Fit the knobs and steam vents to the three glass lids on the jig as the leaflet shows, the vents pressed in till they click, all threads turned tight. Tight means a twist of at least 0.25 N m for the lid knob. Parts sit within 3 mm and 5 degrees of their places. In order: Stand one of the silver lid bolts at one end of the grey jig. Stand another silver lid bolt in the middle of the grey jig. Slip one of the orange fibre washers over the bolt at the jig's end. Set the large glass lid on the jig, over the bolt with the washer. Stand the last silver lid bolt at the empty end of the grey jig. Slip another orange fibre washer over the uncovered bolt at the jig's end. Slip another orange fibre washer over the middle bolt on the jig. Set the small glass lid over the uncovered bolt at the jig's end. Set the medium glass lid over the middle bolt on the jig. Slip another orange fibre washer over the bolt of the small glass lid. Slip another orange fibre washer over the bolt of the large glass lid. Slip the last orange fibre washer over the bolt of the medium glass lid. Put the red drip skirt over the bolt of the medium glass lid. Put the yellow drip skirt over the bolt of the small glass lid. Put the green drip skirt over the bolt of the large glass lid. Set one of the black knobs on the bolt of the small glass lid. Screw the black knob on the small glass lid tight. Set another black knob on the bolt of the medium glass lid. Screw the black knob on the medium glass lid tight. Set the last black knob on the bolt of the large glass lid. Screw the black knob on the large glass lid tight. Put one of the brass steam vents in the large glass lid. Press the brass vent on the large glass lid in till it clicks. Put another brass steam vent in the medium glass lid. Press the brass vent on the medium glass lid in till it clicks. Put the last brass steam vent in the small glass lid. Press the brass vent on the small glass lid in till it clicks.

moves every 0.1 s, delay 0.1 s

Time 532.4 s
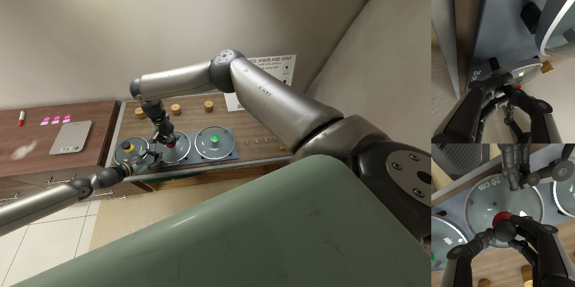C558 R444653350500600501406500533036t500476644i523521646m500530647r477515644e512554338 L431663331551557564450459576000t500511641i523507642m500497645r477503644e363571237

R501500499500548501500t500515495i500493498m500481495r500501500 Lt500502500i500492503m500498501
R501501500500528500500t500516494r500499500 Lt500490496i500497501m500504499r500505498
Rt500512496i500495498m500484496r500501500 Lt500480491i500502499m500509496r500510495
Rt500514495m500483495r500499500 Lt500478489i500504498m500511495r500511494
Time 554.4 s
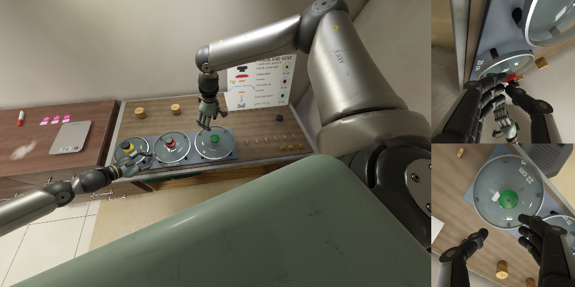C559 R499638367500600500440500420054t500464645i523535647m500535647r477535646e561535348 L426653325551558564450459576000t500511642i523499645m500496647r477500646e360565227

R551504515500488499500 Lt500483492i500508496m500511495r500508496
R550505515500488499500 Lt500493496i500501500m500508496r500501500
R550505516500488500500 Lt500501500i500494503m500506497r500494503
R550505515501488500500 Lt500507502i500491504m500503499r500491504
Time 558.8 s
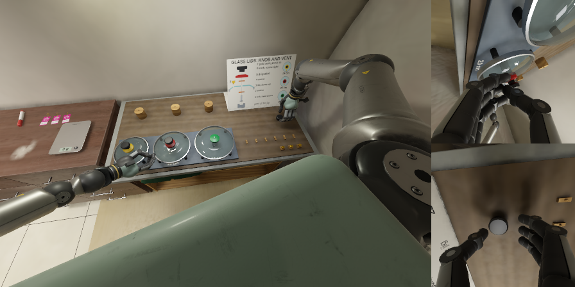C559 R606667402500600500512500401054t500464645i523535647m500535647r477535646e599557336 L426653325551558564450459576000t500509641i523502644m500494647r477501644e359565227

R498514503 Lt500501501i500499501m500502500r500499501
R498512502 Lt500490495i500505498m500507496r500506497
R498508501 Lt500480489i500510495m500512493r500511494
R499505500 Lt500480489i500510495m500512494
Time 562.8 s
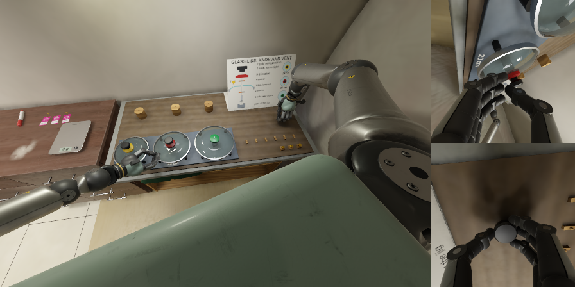C559 R604671403500600500514500401035t500477644i523519646m500530647r477517644e594561338 L433652327551558564450459576000t500513643i523499645m500495647r477498646e360566229

R463479479500473500500e525480487 L549494509t500480490i500510495m500512494r500511495e509510531
R460479478500470500500 L550497508t500480489i500510495m500512494r500510495e512513534
R457479478500469500500 L550499508t500488494i500504498m500509496r500504498
R456481477500468500500 L549502508t500497498i500497501m500507497r500497501
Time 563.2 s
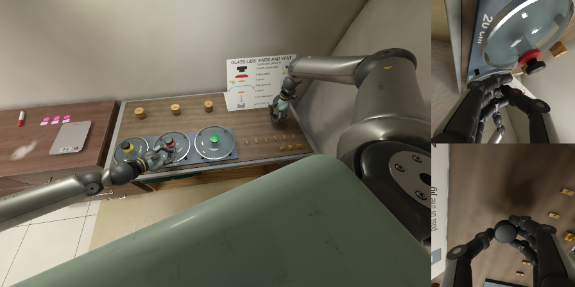C559 R588662394500600501553500415035t500477644i523519646m500530647r477517644e604552333 L454650331551558564450459576000t500505640i523507641m500494647r477507641e363570242

R457484477500467500500 L546504508t500504502i500492504m500504499r500493504
R457487476499465500500 L545505508t500509503i500491505m500501500r500491505e522517533
R456490475499462500500 L544506507e524516532
R455492475500460500500 L540508506i500496502e525517528
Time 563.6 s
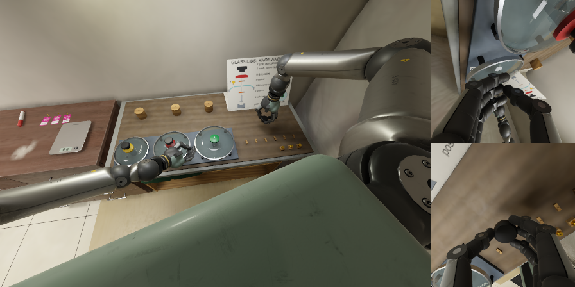C559 R569655385500600500588500453035t500477644i523519646m500530647r477517644e606547331 L475651334551558564450459577000t500510642i523500645m500494647r477501645e372578256

R454493475500459500500 L531512505t500495498i500502499m500505498r500502499e522517521
R454493475500459500500 L523515503t500484493i500508496m500510495r500508496e518515515
R455494476500459500500 L511514501t500479489i500511494m500513493r500511494e512511507
R454494476499460500500 L503512500t500484492i500508496m500511495r500508496e506507502
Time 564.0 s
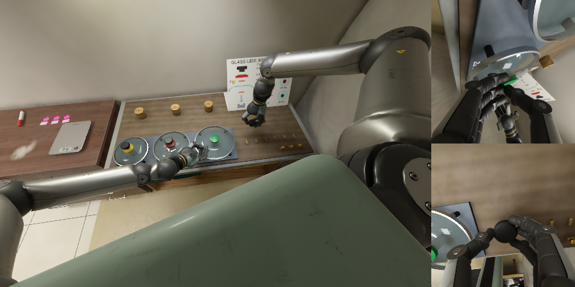C559 R549652375500600501599500513035t500477644i523519646m500530647r477517644e601543334 L488656336551558564450459577000t500508641i523503644m500496646r477503644e382585266

R456494476499464500500 L499508499t500493496i500501499m500509496r500501499e502503500
R459495477500470500500 Lt500501500i500495503m500506498r500495503
R461495478500476500500 Lt500507502i500491504m500502499r500491504
R461496478500479500500 L501500498t500508503i500491504m500501500r500491504
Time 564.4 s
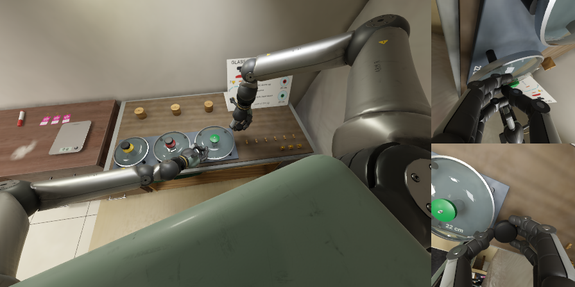C559 R531649365500600500580500560035t500477644i523519646m500530647r477517644e591540340 L488659336551558564450459576000t500507640i523505642m500494647r477505643e384587266

R462496479500480500500e471492510
R462496480500481501500 Lt500501500i500498501m500502499r500498501
R463497480500482501500t500518493i500491496m500477493 Lt500490496i500505498m500507497r500505498
R467500481500483500500 Lt500480490i500511495m500512494r500510495
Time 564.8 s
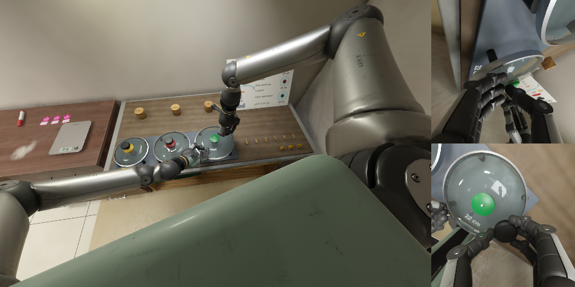C559 R514647357500600500559500581035t500477644i523519646m500530647r477517644e578537345 L488659336551558564450459576000t500512642i523498645m500495646r477498645e384587266

R479504487500488500500 Lt500480490m500512494r500510495
R492507495 Lt500488494i500504498m500509496r500505498
R500507499 Lt500497498i500497501m500507497r500498501
Lt500504501i500493504m500504499r500493504
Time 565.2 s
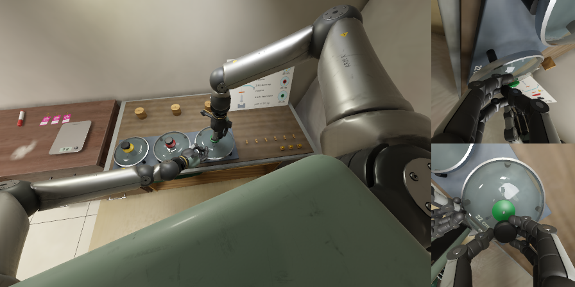C559 R507649353500600500547500588035t500477644i523518645m500530647r477517644e570538347 L488659336551558564450459576000t500504640i523508641m500494647r477508641e384587266

Lt500510503i500491504m500501500r500491504
hold
Lt500506502m500501500
Lt500495498i500502499m500505498r500502499
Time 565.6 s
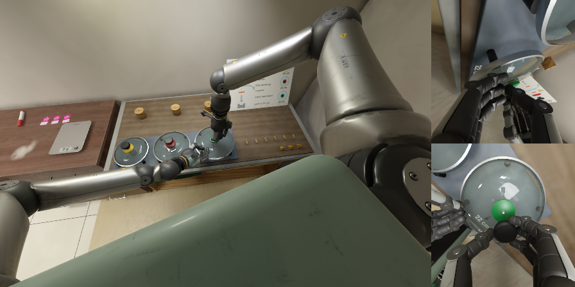C559 R507649353500600500547500588035t500477644i523518645m500530647r477517644e569538347 L488659336551558564450459576000t500512642i523499645m500494647r477499645e384587266

Lt500484492i500508496m500510495r500507496
Lt500478489i500511495m500513494r500511495
Lt500483491i500508496m500511494r500507496
Lt500492496i500501500m500508496r500501500
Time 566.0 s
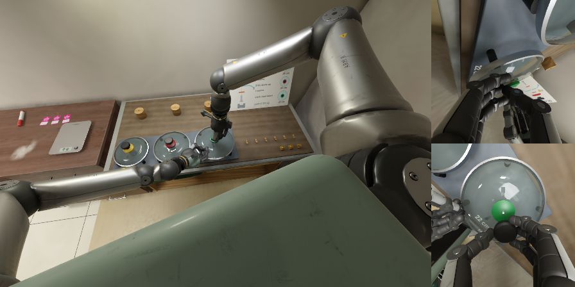C559 R507649353500600500547500588035t500477644i523518645m500530647r477517644e569538347 L488659336551558564450459576000t500506640i523506642m500495646r477506642e384587266

L499501499t500501500i500495503m500506498r500495503
Lt500507503i500491505m500503500r500491505
Lt500509503i500491504m500501500r500492504
hold
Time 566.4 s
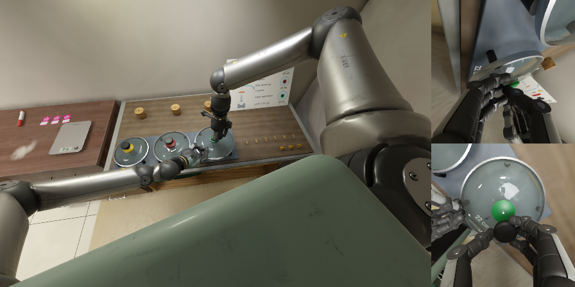C559 R507649353500600500547500588035t500477644i523518645m500530647r477517644e569538347 L488659336551558564450459576000t500509641i523502644m500495647r477502644e384587266

Rt500518494m500477493r500497500 Lt500501500i500498500m500502499r500499500
Lt500489495i500505497m500507496r500505497
L500502499t500480490i500511495m500512494r500510495
L500505499t500480490i500510495m500512494r500510495
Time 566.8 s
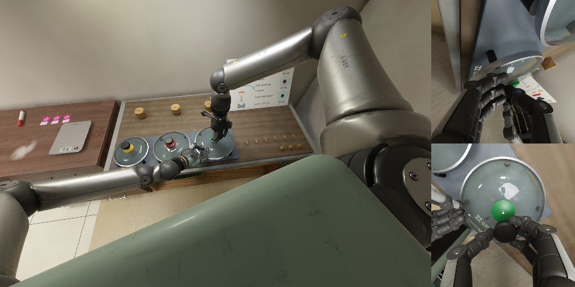C559 R507649353500600500547500588035t500476644i523518645m500529647r477517645e569538347 L488659336551558564450459576000t500510641i523500644m500496646r477501644e384587266

L500508499t500488494i500504498m500509496r500504498
L500509499t500497498i500497501m500507497r500497501
L500508499t500504501i500493504m500504499r500492504
L500506499t500509503i500491505m500501500r500490505
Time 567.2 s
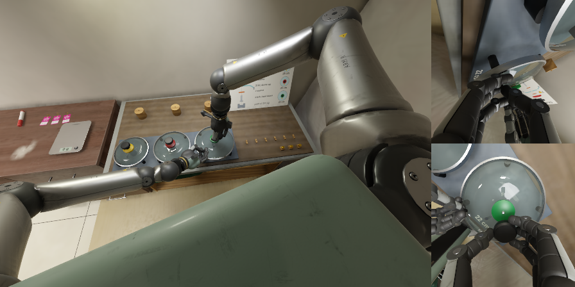C559 R507649353500600500547500588035t500476644i523518645m500529647r477517645e569538347 L488662336551558564450459576000t500506640i523506642m500494646r477506642e384588266

L500505499i500492504
Lr500496502
L500504500500500500500t500501500i500493504m500501500r500501500
Lt500489495i500498501m500506497r500506497
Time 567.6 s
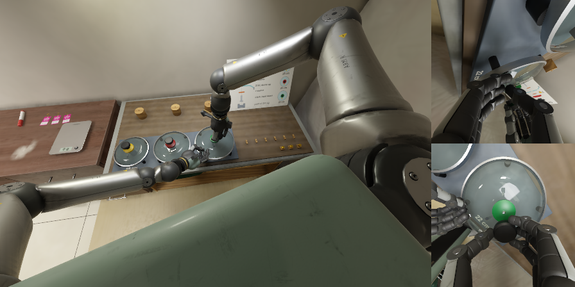C559 R507649353500600500547500588035t500476644i523518645m500529647r477517645e569539347 L488662336551557564450459576000t500513643i523506642m500496646r477498646e385589266

L500504499t500480489i500502499m500511494r500511494
Lt500480490i500503499m500511495
Lt500488494i500500501m500508496r500504498
L501503499t500496498i500496503m500505498r500497502
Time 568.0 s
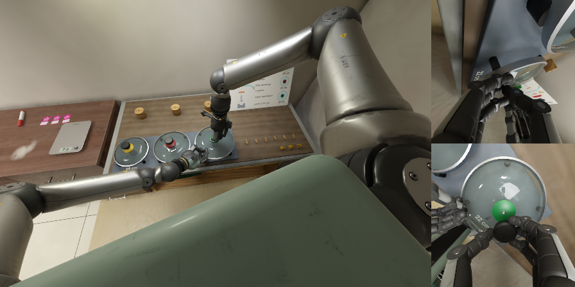C559 R507649353500600500547500588035t500476644i523518645m500529647r477517645e569539347 L488662336551557564450459576000t500507640i523508641m500496645r477506641e385589266

L502503498t500503501i500492504m500502500r500493504
L504503498t500509503i500490505m500499501r500491505
L504504497r500493503
L505504497
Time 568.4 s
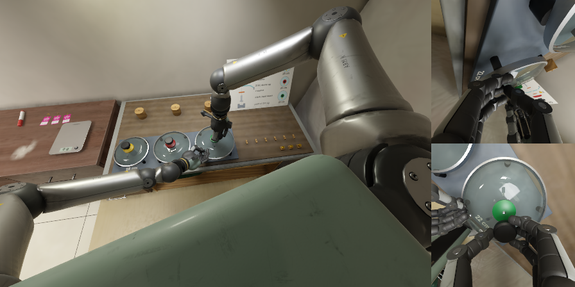C559 R507649353500600500547500588035t500476644i523518645m500529647r477517645e569539347 L488663336551557564450459576000t500511642i523507641m500496646r477501645e385589266

L505504497t500495498i500494503m500503499r500502499
L505504497t500484492i500498501m500508496r500508496
L505504498t500478489i500501500m500511495r500511495
L505503498t500483492i500499501m500509496r500508496
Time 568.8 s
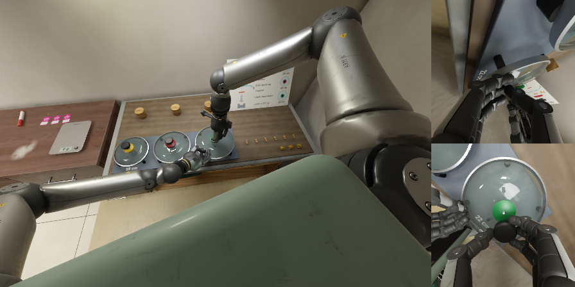C559 R507649353500600500547500588035t500476644i523518645m500529647r477517645e569539347 L490663335551557564450459576000t500509641i523509640m500497645r477503644e386590266

L505503498t500492496i500496503m500506498r500501500
L505504498t500499499i500493504m500503499r500495502
L505504498t500506502i500490506m500500501r500491504
L506504498t500507502i500488506m500498501r500491503
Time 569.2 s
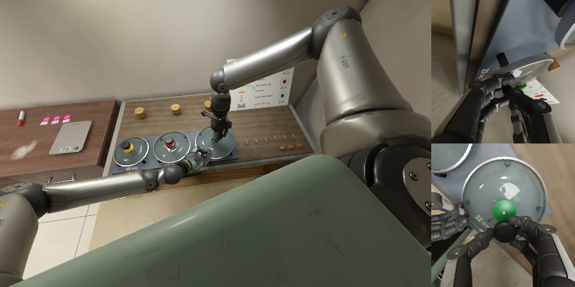C559 R507649353500600500547500588035t500476644i523518645m500529647r477517645e569539347 L491663334551557564450459576000t500509641i523509640m500496645r477505643e386591266

L506504498t500506502m500497502r500494503
L506504499
L506503499t500494498i500492505m500502500r500503499
Ri500493498m500477493r500497499 L506503499t500483492i500496503m500507497r500509496
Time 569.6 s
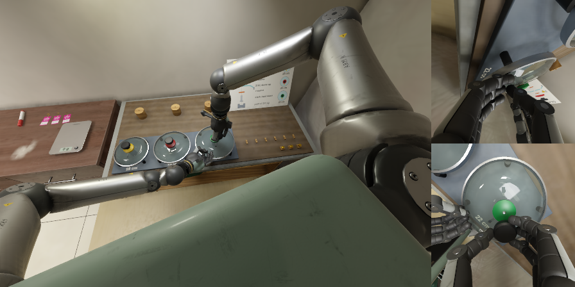C559 R507649353500600500547500588035t500476644i523518645m500529647r477517645e569539347 L493663333550557565450459576000t500514643i523509639m500497645r477498646e387592266

Lt500478489i500499502m500510495r500511494
Lt500483491i500498503m500509496r500508496
Lt500491496i500494504m500506498r500501500
Lt500499499i500491505m500503499r500495503
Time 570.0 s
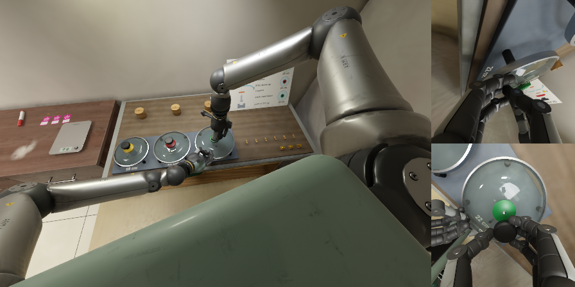C559 R507649353500600500547500588035t500476644i523518645m500529647r477517645e569539347 L493663333551557564450459576000t500507640i523511639m500496645r477508641e388592267

R499501500 Lt500505502i500488507m500499501r500491505
R496502502 Lt500508502m500499501
R493503504
R491503506 Lt500504501
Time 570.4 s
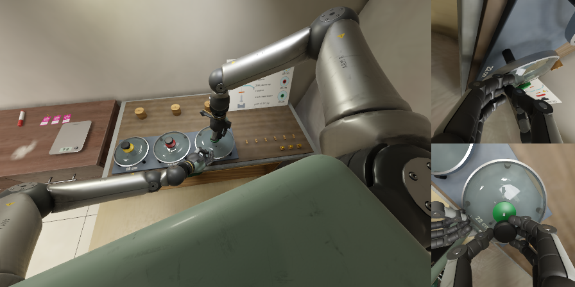C559 R505650354500600500547500588035t500476644i523518645m500529647r477517645e568539347 L493663333551557564450459576000t500512642i523510639m500496646r477500645e388592267

R491504506 Lt500494498i500492505m500503499r500503498
R493505504 Lt500483493i500497504m500509497r500508496
R496505502 Lt500478489i500500502m500512495r500511494
R499504500 Lt500483491i500498502m500511495r500508496
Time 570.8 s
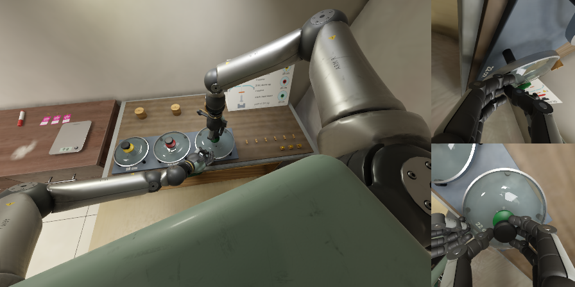C559 R502651356500600500547500588035t500476644i523518645m500529647r477517645e564540348 L494663333551557564450459576000t500509641i523511639m500497646r477503644e388592267

R501504500 Lt500492496i500495504m500507497r500501500
R501503500 Lt500499500i500491505m500504499r500495503
R501502500 Lt500506502i500489506m500500501r500491504
R501502499 Lt500508503i500488507m500499501r500492504
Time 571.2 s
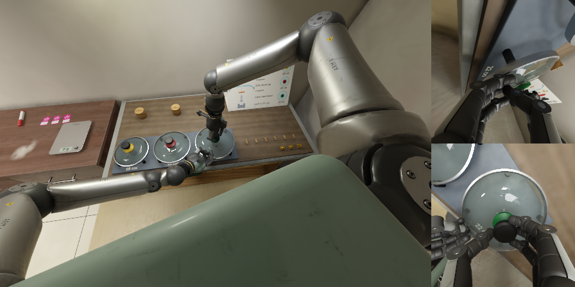C559 R502652356500600500547500588035t500476644i523518645m500529647r477517645e564541348 L494663333551557564450459576000t500508641i523511639m500496646r477506643e388592267

Lt500506502i500488507
hold
Lt500494497i500492505m500503499r500503499
R501502500500510500500 Lt500483492i500496503m500509496r500508496
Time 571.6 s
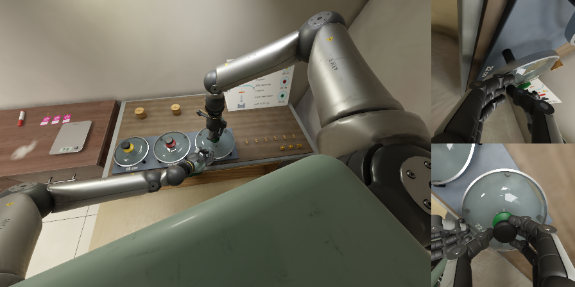C559 R502652356500600501547500588035t500476644i523518645m500529647r477517645e564541348 L494663333551557564450459576000t500514643i523510639m500496646r477500646e388592267

R500502500500530500500 Lt500478488i500499501m500512494r500511494
R500502500500546501500 Lt500483492i500498502m500511495r500507496
R500502500500552501500e504509500 Lt500492497i500495504m500507497r500500499
R500502501499552501500 Lt500499500i500492505m500504499r500494503
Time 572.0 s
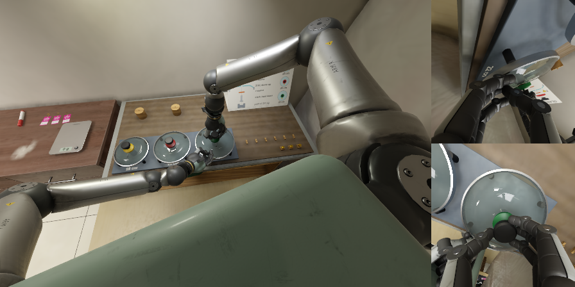C559 R501652356500600501583500556035t500476644i523518645m500529647r477516645e565543348 L494663333551557564450459576000t500506640i523511639m500496646r477509641e388592267

R500502501499552501500 Lt500506502i500489506m500501500r500491504
R500502501500552500500 Lt500508502i500488507m500499501r500492504
R500502501500553500500
R500502501500553501500e502508500
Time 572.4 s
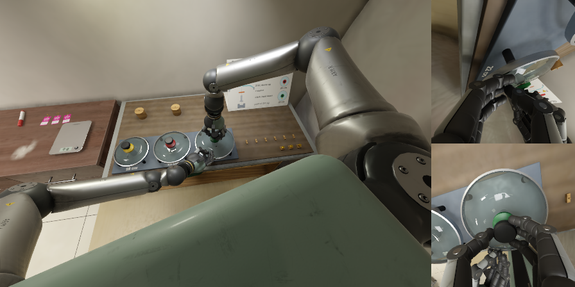C559 R501652357500600501598500482035t500476644i523518645m500529647r477516645e566548348 L494663333551557564450459576000t500512642i523510639m500496646r477501645e388592267

R501502502500553501500 Lt500494498i500492505m500504499r500503499
R501502502499552501500 Lt500483493i500496503m500509496r500508496
R502502502500552501500 Lt500478489i500499501m500512494r500511494
R502502501500552501500 L500504502t500483492i500498502m500511495r500508496
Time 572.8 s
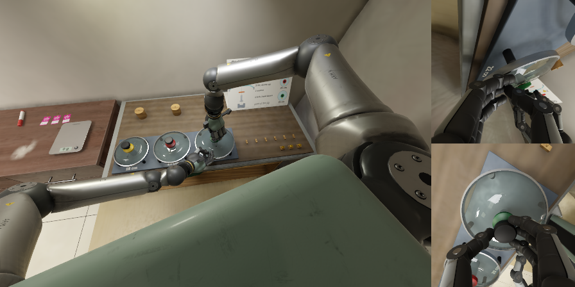C558 R501652358500600500556500417035t500476644i523518645m500529647r477516645e567551348 L494663333551557564450459576000t500509641i523511639m500497646r477504643e388592267

R502502501500552501500e501503500 Lt500492496i500495504m500507497r500501500
R502502501500552501500e501496500 Lt500500499i500492505m500504498r500495503
R502502501500551501500 Lt500506502i500489507m500500501r500491505
R502502501500553500500e500502500 Lt500508502i500488507m500499501r500491504
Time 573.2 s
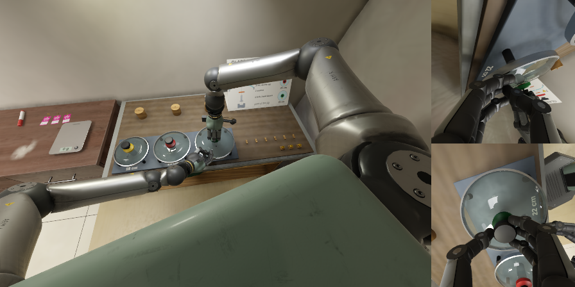C558 R502653358499600500482500402035t500476644i523518645m500529647r477516645e569553348 L494663333551557564450459576000t500508641i523510639m500496646r477506643e388592267

R503502501500553500500e500497500
R503502500500551500500 Lr500497501
R503502500500552501500e501501500 Lt500494498i500492505m500504499r500503499
R503502500500552501500e499496501 L501504501t500483493i500497503m500509496r500509496
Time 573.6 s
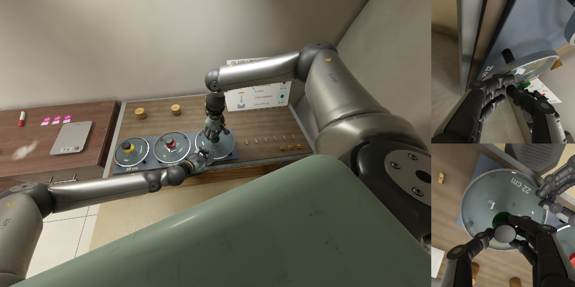C558 R502653358500600500418500443035t500476644i523518645m500529647r477516645e569555348 L494663333551557564450459576001t500514642i523510640m500496646r477499646e388592267

R502502500500552500500 Lt500478489i500500501m500513494r500511494
R502502499500551500500e500503500 Lt500483492i500498502m500511495r500508496
R502502499500552500500e500499500 Lt500492496i500495503m500507496r500501499
R502502499500552500500e500498500 Lt500499500i500492505m500504499r500495503
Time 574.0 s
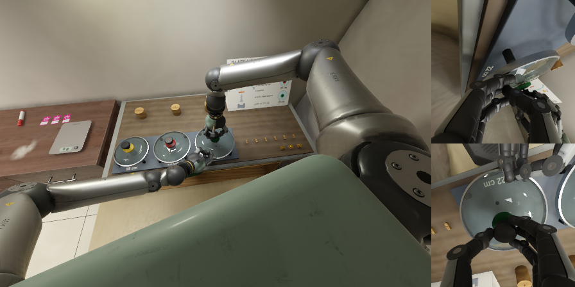C558 R502652357499600501401499517035t500476644i523518645m500529647r477516645e570554348 L494662333551557564450459576000t500507640i523511639m500496646r477509641e388592267

R502502499500552500500 Lt500506502i500489506m500501500r500491505
R501502498500552500500e500498500 L501504501t500508503i500488507m500499501r500491505
R501502499500552501500e497495501 Lt500507502r500494503
R501502499500542500500 Lr500497501
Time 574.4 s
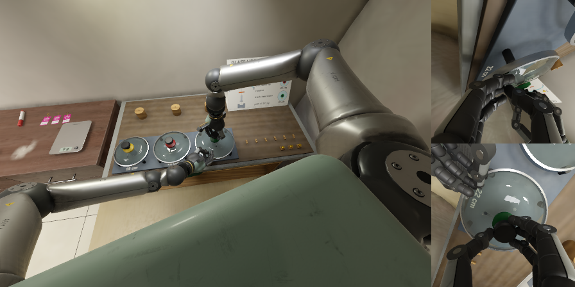C558 R502653357500600501442499582035t500476644i523518645m500529647r477516645e570554347 L494663333551557564450459576000t500512642i523510639m500496646r477501646e388592267

R501502500500522500500 Lt500494497i500492505m500504498r500503498
R501502500 Lt500483492i500497502m500509495r500508495
Lt500478489i500500501m500513494r500511494
Lt500484492i500498502m500511495r500508496
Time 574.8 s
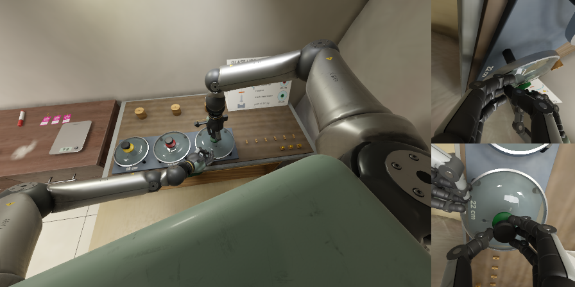C559 R502653356500600501468499595035t500476644i523518645m500529647r477516645e569554347 L494663333551557564450459576000t500509640i523511639m500497646r477504643e388592267

L500504501t500492497i500495504m500508497r500501500
R502500500 Lt500499500i500492505m500504499r500495503
Lt500506502i500489506m500501500r500491504
R501499500 Lt500508502i500488507m500499501r500491504
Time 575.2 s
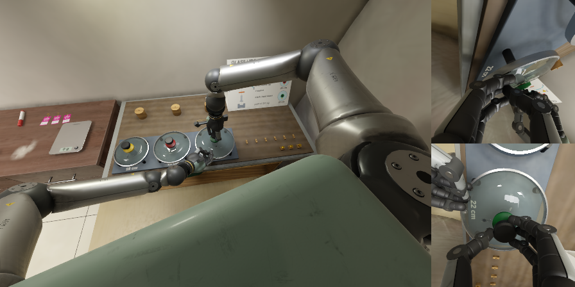C559 R502652356500600501468499595035t500476644i523518645m500529647r477516645e570554347 L494663333551557564450459576000t500508641i523511639m500496646r477506643e388592267

R501498500
hold
L501504501t500494498i500492505m500503499r500503499
Lt500483493i500496503m500509496r500508496
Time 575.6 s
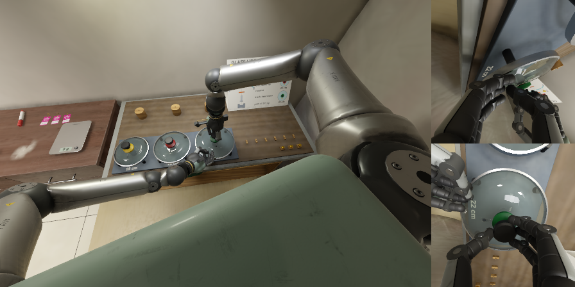C559 R502652356500600501468499595036t500476644i523518645m500529647r477516645e570554347 L494663333551557564450459576000t500514642i523510639m500496646r477499646e388592266

Lt500478489i500499501m500512494r500511494
Lt500483492i500498502m500511495r500508496
R501501499500500500500 Lt500492496i500495504m500507497r500501500
R501502499 Lt500500499i500492505m500504498r500495503
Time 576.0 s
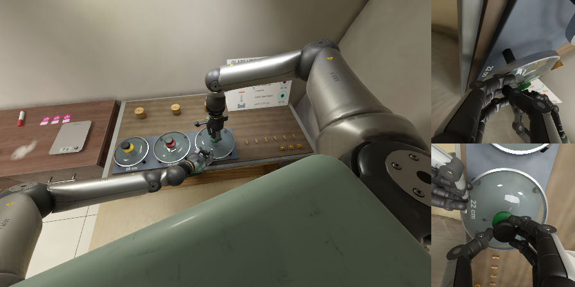C559 R502652356500600501468499595036t500476644i523518645m500529647r477516645e570554347 L494663333551557564450459576000t500507640i523511639m500496646r477509641e388592266

Lt500506502i500489507m500500501r500491505
Lt500508503i500488507m500499501r500492504
hold
Lt500504501
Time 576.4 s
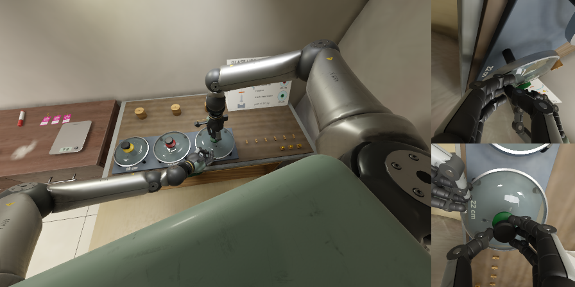C559 R502653356500600501468499595035t500476644i523518645m500529647r477516645e570554347 L494663333551557564450459576000t500512642i523510639m500496646r477501645e388592267

Rt500511497i500497499m500487496r500499499 Lt500493497i500492505m500504498r500503498
Rt500501500i500499500m500499500r500499500 Lt500482492i500497503m500509496r500508496
R501501500500499500500t500499500i500501500m500501500r500501500 Lt500478489i500499501m500512494r500511494
Lt500484492i500498502m500511495r500507496
